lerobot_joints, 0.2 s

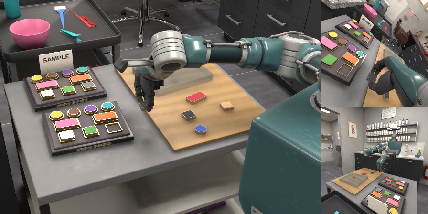R joints 70 37 -73 108 39 -98 84, 569 -93 84, -1 0 -100, 93 -37 -1, 25, tips 15 26 124, 24 67 125, 6 67 125, -10 42 56, -22 42 51. Torso joints 645. Camera -156 518 734, 60 -55 -57, -66 -75 4
{"j1.pos": 70.1, "j2.pos": 36.5, "j3.pos": -73.0, "j4.pos": 108.3, "j5.pos": 39.2, "j6.pos": -97.7, "j7.pos": 83.9, "grip.pos": 26, "thumb_x.pos": 14.9, "thumb_y.pos": 26.5, "thumb_z.pos": 124.2, "index_x.pos": 23.6, "index_y.pos": 66.7, "index_z.pos": 125.2, "middle_x.pos": 6.1, "middle_y.pos": 66.6, "middle_z.pos": 124.9, "ring_x.pos": -9.9, "ring_y.pos": 42.0, "ring_z.pos": 56.1, "little_x.pos": -21.8, "little_y.pos": 41.7, "little_z.pos": 50.7, "t1.pos": 645.3}

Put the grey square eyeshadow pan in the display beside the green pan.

{"j1.pos": 70.8, "j2.pos": 27.4, "j3.pos": -73.8, "j4.pos": 101.2, "j5.pos": 37.3, "j6.pos": -98.8, "j7.pos": 84.7, "grip.pos": 11, "thumb_x.pos": 16.1, "thumb_y.pos": 41.3, "thumb_z.pos": 120.3, "index_x.pos": 22.9, "index_y.pos": 59.1, "index_z.pos": 123.4, "middle_x.pos": 5.6, "middle_y.pos": 60.6, "middle_z.pos": 122.6, "ring_x.pos": -10.0, "ring_y.pos": 42.2, "ring_z.pos": 56.0, "little_x.pos": -21.3, "little_y.pos": 41.4, "little_z.pos": 50.8, "t1.pos": 645.4}
